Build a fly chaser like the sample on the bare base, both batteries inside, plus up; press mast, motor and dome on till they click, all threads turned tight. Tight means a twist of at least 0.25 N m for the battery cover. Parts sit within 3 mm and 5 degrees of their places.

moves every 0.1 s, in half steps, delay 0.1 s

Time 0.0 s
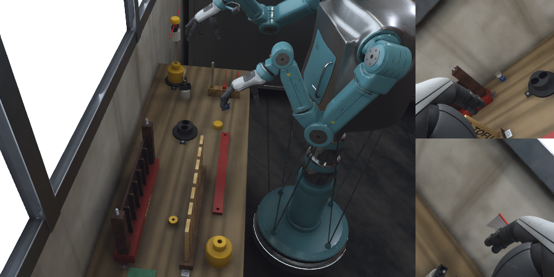C543 R503696607500600500400500490096t515488623i521606624m504606625e572693644 L535706515500600500600500509096t515512623i521394624m504394625e600714496

hold
R510516493500498500500t500506501i500494501m500494500
R522540483500496500500t500511501i500489501m500488500
R537564473500494500500t500511501i500488501m500488500
R549582465500492500500t500512500i500488500m500488500
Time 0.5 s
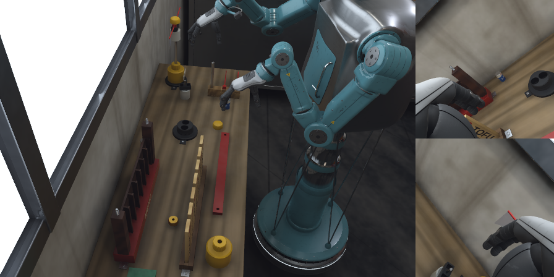C543 R507704604500600500401500488082t515498624i521595626m504596625e577698644 L535706515500600500600500509096t515512623i521394624m504394625e600714496

R556590461500492500500t500512500i500489500m500488500
R558592457500492500500t500512500i500489500m500488500
R560592456500490500500t500512500i500489500m500488500
R561592455500490500500t500507500i500497500m500498500
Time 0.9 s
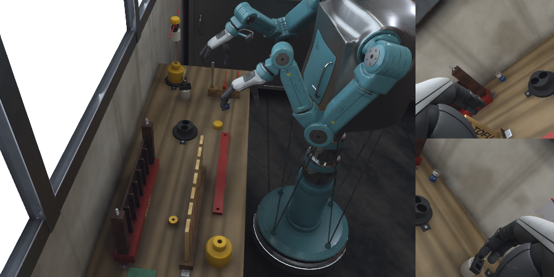C543 R519723595500600500402500481054t515512624i521581626m504581625e592706643 L535706515500600500600500509096t515512623i521394624m504394625e600714496

R557590460499490498500t501523496i500486498m500493498
R547586466499492498500t500501500i500497500m500497500
R531576477500494500500t500508499i500492499m500494500
R517562489t500492502i500504501m500500501
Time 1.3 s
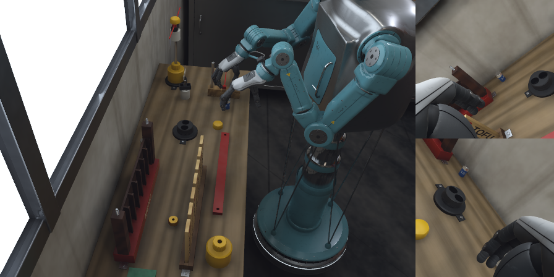C543 R529741588500600500403500476037t515522624i521573625m504576625e604710642 L535706515500600500600500509096t515512623i521394624m504394625e600714496

R505540497500498500500
Rt500494500
R498502501
Rt500499500
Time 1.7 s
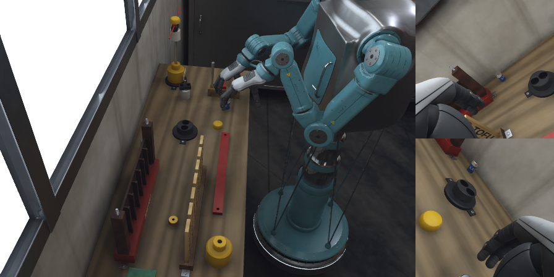C543 R530746587500600500403500475044t515517624i521576626m504576625e606711642 L535706515500600500600500509096t515512623i521394624m504394625e600714496

hold
hold
R503524501
R503546501
R503548501
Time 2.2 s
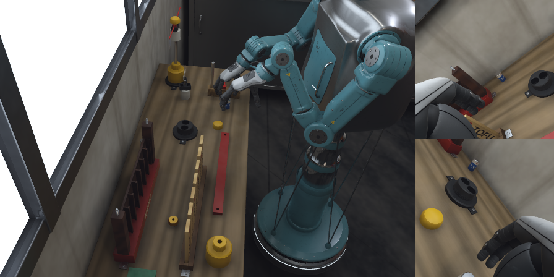C543 R530751587500600500403500475044t515517625i521576626m504576625e608711641 L535706515500600500600500509096t515512623i521394624m504394625e600714496

R500538500
R500522500
R500508500
hold
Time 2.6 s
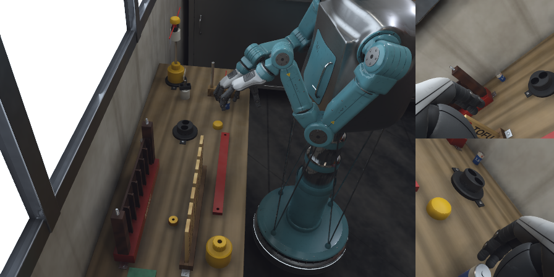C543 R530756587500600500403500475044t515517625i521576626m504576625e609712641 L535706515500600500600500509096t515512623i521394624m504394625e600714496

hold
Rt500504500i500496500m500497500
Rt500506500i500494500m500495500
Ri500493500m500495500
Rt500505500i500493500m500495500
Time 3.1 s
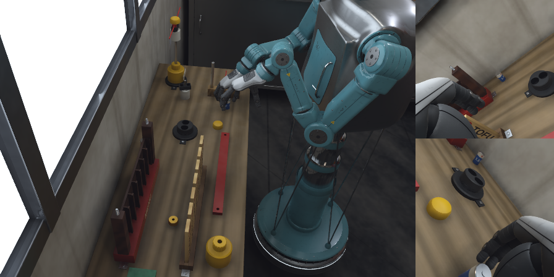C543 R530756587500600500403500475034t515522625i521571626m504572625e609712641 L535706515500600500600500509096t515512623i521394624m504394625e600714496

Rt500505500i500493500m500495500
Rt500505500i500493500m500495500
Rt500505500i500493500m500495500
Rt500505500i500493500m500495500
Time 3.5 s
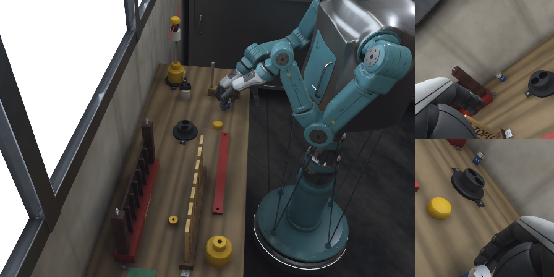C543 R530756587500600500403500475024t515526625i521564626m504567625e609712641 L535706515500600500600500509096t515512623i521394624m504394625e600714496

Rt500501499i500498499m500495500
Rm500495500
Rm500495500
Rt500508498i500493498m500499499
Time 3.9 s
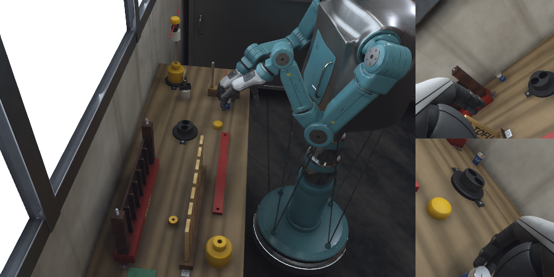C543 R530756587500600500403500475021t515525624i521562626m504561626e609712641 L535706515500600500600500509096t515512623i521394624m504394625e600714496

Rt501518496i499488497m500497498
Rt502527491i499483494m500494496
R500496500t503528490i499482493m500492496
R499476498t503524492i499483494m501493497
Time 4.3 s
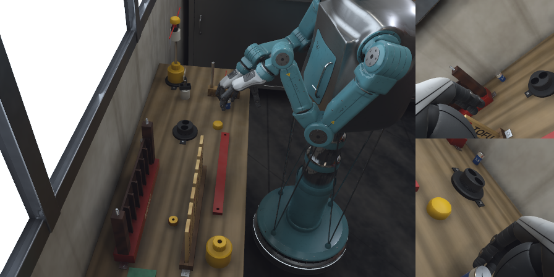C543 R530756587500600500403500475017t515528624i522560626m504562625e609712641 L535706515500600500600500509096t515512623i521394624m504394625e600714496

R494454494t502518495i498486495m501494497
R469448475i498487495
R445452453t502520494i498486495m500493497
R425464434t503523493i498485494
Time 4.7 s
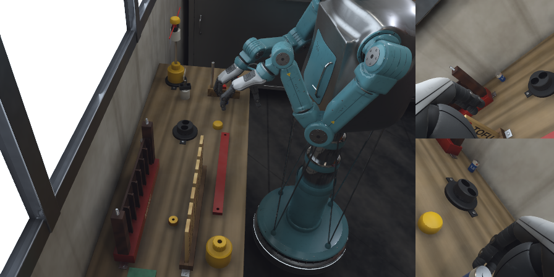C543 R524746582500600500403500475017t515528624i522560626m504562625e601712636 L535706515500600500600500509096t515512623i521394624m504394625e600714496

R416472424t503526491i498483493m500492497
R412474421t503526491i499482493
R413470423
R415468422498500501500e409460438
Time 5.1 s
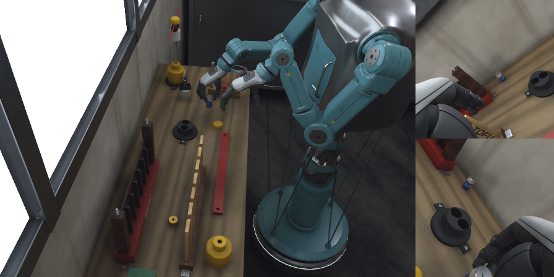C543 R506741566501600500403501475016t515529624i523559626m503562625e582710619 L535706515500600500600500509096t515512623i521394624m504394625e600714496

R416468424e400442458
R423482434e418444456
R436500446t504526491i497483493m501491496
R464524467
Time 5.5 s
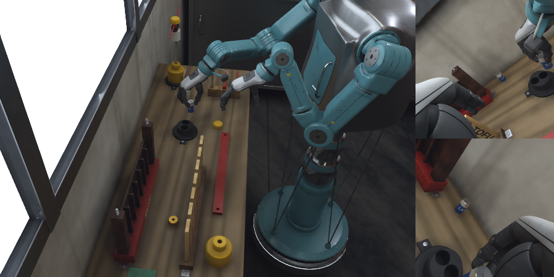C543 R489737552501600500403501475016t515529624i523559626m503562625e565699608 L535706515500600500600500509096t515512623i521394624m504394625e600714496

R487540487
R498532501
R501512502t504523492i497485494m501492497
Rt503518494i498488495m501493497
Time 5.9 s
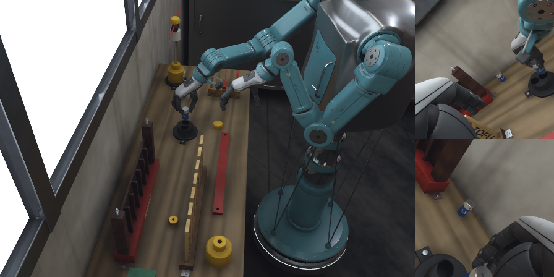C543 R487742551500600500403500475016t515529624i522559626m503562625e565699606 L535706515500600500600500509096t515512623i521394624m504394625e600714496

hold
R500502500
R501514497498500501500
R501522494497500502500
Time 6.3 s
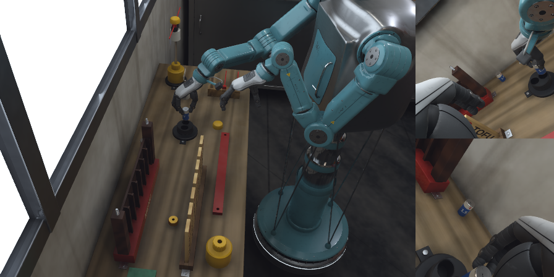C543 R487743550500600499403500475017t515529624i522559625m503562625e565700606 L535706515500600500600500509096t515512623i521394624m504394625e600714496

R502518496
hold
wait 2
R499500498
R499502498
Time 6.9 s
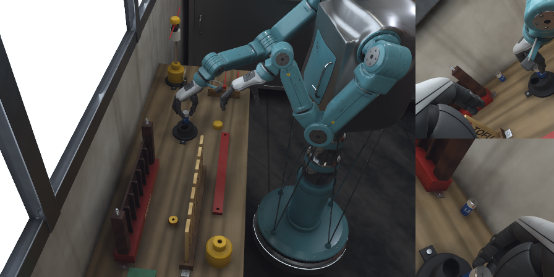C543 R488746550499600498403499475017t515529624i522559625m504562625e566701605 L535706515500600500600500509096t515512623i521394624m504394625e600714496

R500514500
R500526500
R500532500
R500530500t502520494i498486495
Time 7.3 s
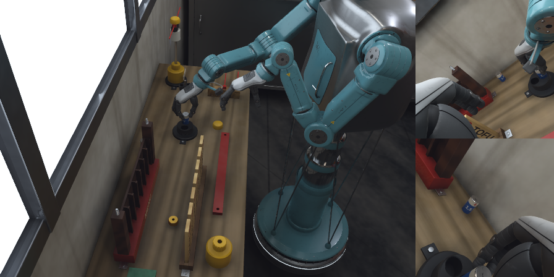C543 R488749550499600498403499475017t515529624i522559625m504561625e567701604 L535706515500600500600500509096t515512623i521394624m504394625e600714496

R500520500t502523493i498485494m501492497
Rt502521494i498486495m501493497
Rt502519494i498487495
hold
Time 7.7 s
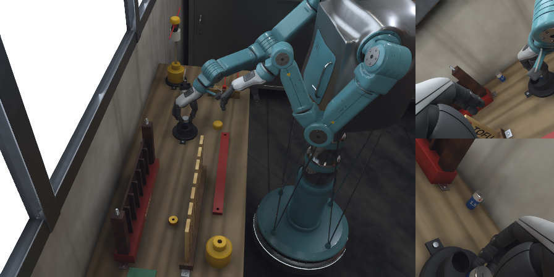C543 R488753550499600498403499475017t515529624i522560626m504562625e567701604 L535706515500600500600500509096t515512623i521394624m504394625e600714496

Rt502514496i499490497m501495498 L499500496500502500500
Rt500505499i500496499m500498499 L502504474500514500500e500502457
Rt500499500i501500500m500501500 L505506449500526500500e503502410
Rt500499500i500501500m500501500 L507510423500538500500e509498372
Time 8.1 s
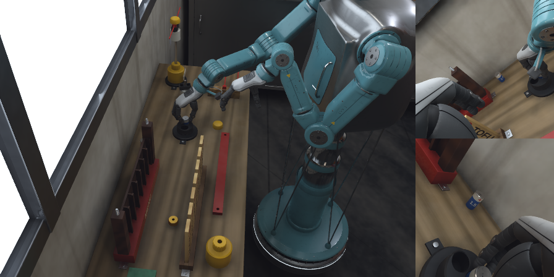C543 R487753550499600498403499475018t515528625i521560626m504562625e567701604 L535707512500600500600500503096t515512623i521394624m504394625e600714487

R502498499t500499500i500502500m500502500 L510512410500546500500e525492366
R500478500t500498500i500503500m500502500 L512512406501550497500
R501458504500498500500t500495500i500507500m500506500 L510510410502550499500e541480399
R511446524500484500500t500490500i500513500m500511500 L509510422500542500500e540472404
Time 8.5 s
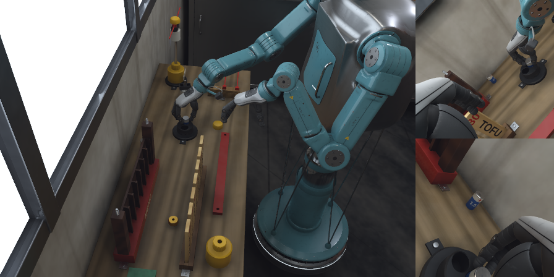C543 R488751549499600498403499475023t515526625i522562626m504564625e567701604 L537709495500600499597500474096t515512623i521394624m504394625e604712467

R524448547502468499500t500492500i500512500m500511500 L509508437500534500500
R535460571502456499500t500496500 L506504465502520499500
R541472583502452499500
R539476577502456499500 L499500503500500500500
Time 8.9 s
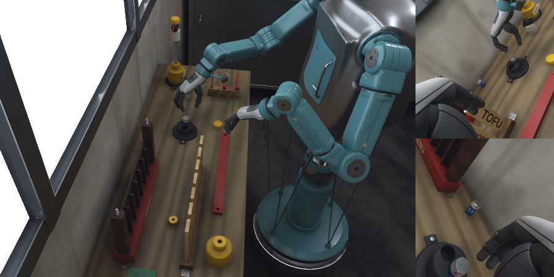C543 R493740561499600499412499452044t515517625i522576626m503576625e569701623 L538710482500600500587500451096t515512623i521394624m504394625e610708452

R532478560502466499500
R518486534501480497500m501500500 L500500500
R506496513
hold
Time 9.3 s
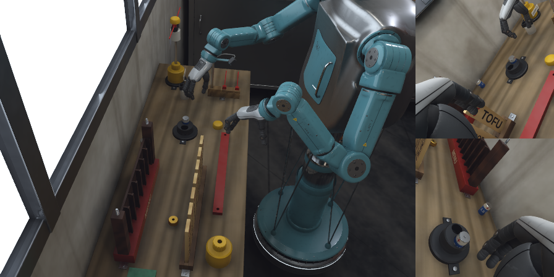C543 R499736571500600500424500435044t515517625i522576626m504577625e571699633 L538710482500600500587500451096t515512623i521394624m504394625e610708452

R500500500500500500500
hold
B504506505
B510516514
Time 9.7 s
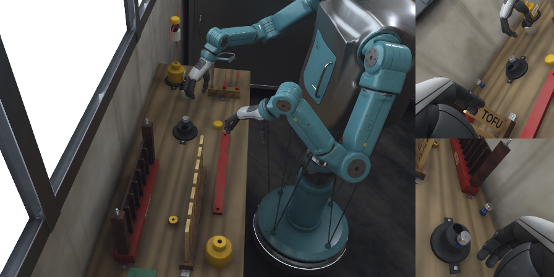C543 R499736570500600500424500435044t515517625i522576626m504577625e570699632 L539710481500600500587500451096t515512623i521394624m504394625e610708451

B517527524
B522536532
B527544539
B530550544
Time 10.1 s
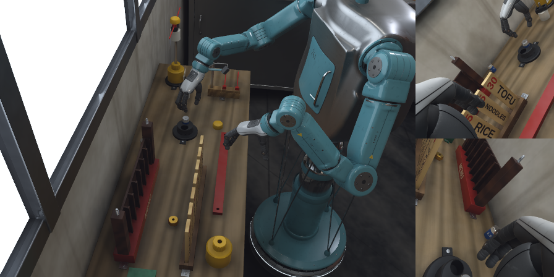C543 R490736541500600500431500428044t515517625i522576626m504577625e555699610 L538710457500600500591500460096t515512623i521394624m504394625e612708434

B532553547
B532553547
B531551546
B528547542
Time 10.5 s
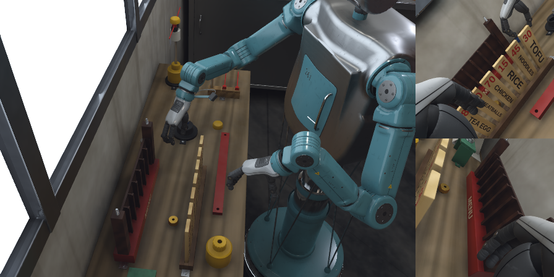C543 R481737496500600500442500419044t515517625i522576626m504577625e536699573 L540710419500600500596500473096t515512623i521394624m504394625e617708407

B524541536
B519532529
B514521520
B507510510
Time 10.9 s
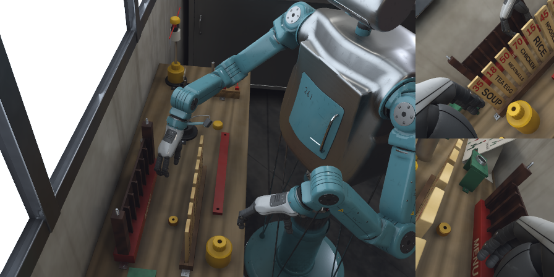C543 R479737466500600501449500414044t515517625i522576626m504577625e527699549 L546710395500600500598500482096t515512623i521394624m504394625e623708391

hold
hold
hold
hold
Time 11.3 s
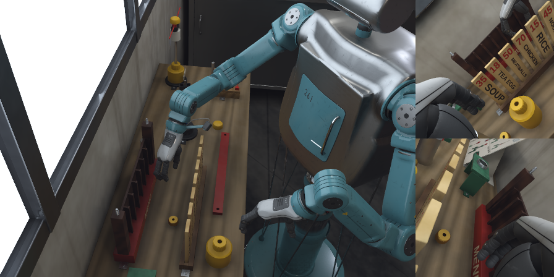C543 R479736466500600500450500414044t515517625i522576626m504577625e526699548 L546710395500600500598500482096t515512623i521394624m504394625e623708390

hold
hold
R500500507
R499504532500504500500
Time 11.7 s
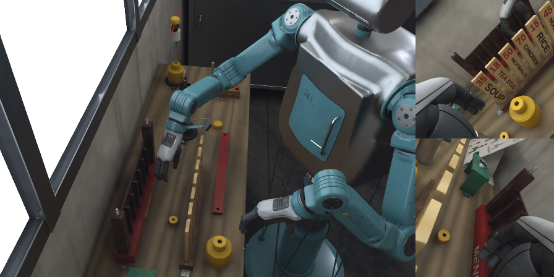C543 R479736466500600500450500414044t515517625i522576626m504577625e527699548 L546710395500600500598500482096t515512623i521394624m504394625e623708390

R497508564500506500500
R499512597500510500500
R499510615500512500500
R499506623500512500500
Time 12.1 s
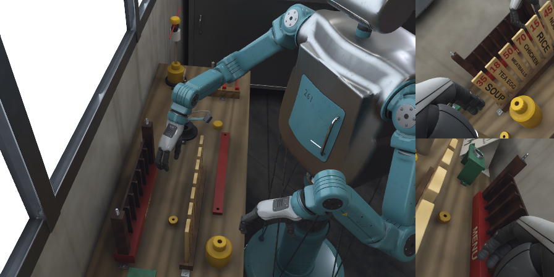C543 R479738484500600500444500417044t515517625i522576626m504577625e531698564 L546710395500600500598500482096t515512623i521394624m504394625e623708390

R493502624500512500500
R479498621500512500500
R463496615502512499500
R434500596502512499500
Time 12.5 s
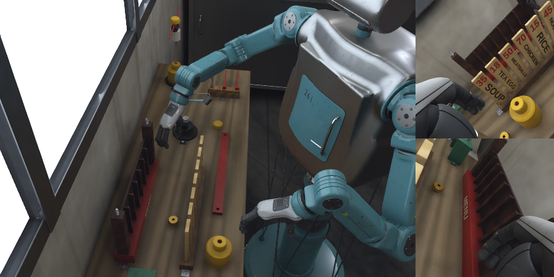C543 R475738510500600500437500422044t515517625i522576626m504577625e537690583 L546710395500600500598500482096t515512623i521394624m504394625e623708390

R411506573500512500500
R399514543500512500500
R404524518500512500500
R432534502
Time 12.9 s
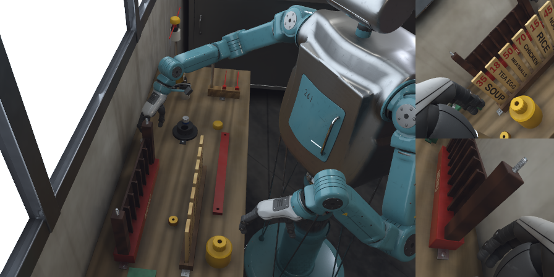C543 R456741521500600499430500428044t515517625i522576626m504577625e531688578 L546710395500600500598500482096t515512623i521394624m504394625e623708390

R463538495503504501500
R488526496
hold
R500502500
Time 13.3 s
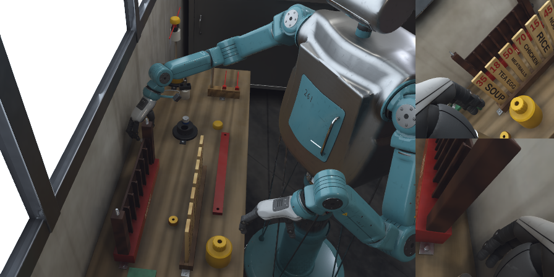C543 R451746521500600500429500430044t515517625i522576626m504577625e529690573 L546710395500600500598500482096t515512623i521394624m504394625e623708390

hold
R499504498
R499522498
R500542500498500501500
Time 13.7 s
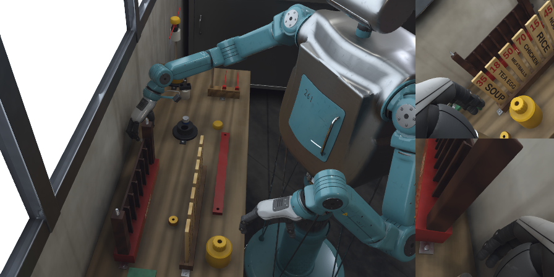C543 R451748521500600500429500430044t515517625i522576626m504577625e529691572 L546710395500600500598500482096t515512623i521394624m504394625e623708390

R502548499
R500540500
R500522500
hold
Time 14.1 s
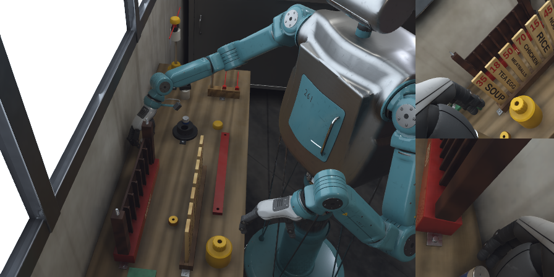C543 R451756520500600500429500429044t515517625i522576626m504577625e529693569 L546710395500600500598500482096t515512623i521394624m504394625e623708390

hold
R500500500
hold
Rt500506500i499493500m500495500
hold
Ri500493500m500495500
Rt500505500i500493500m500495500
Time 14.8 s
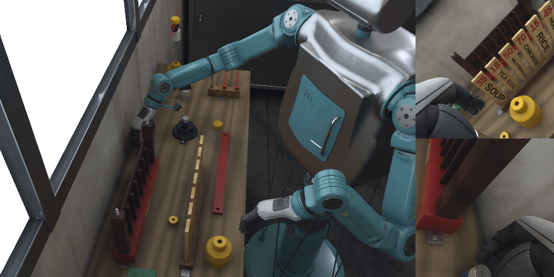C543 R451756520500600500429500430034t515522625i521570626m504572625e529693569 L546710395500600500598500482096t515512623i521394624m504394625e623708390

Rt500505500i500493500m500495500
Rt500505500i500493499m500495500
Rt500505500i500493499m500495500
Rt500501500i500498500m500495500
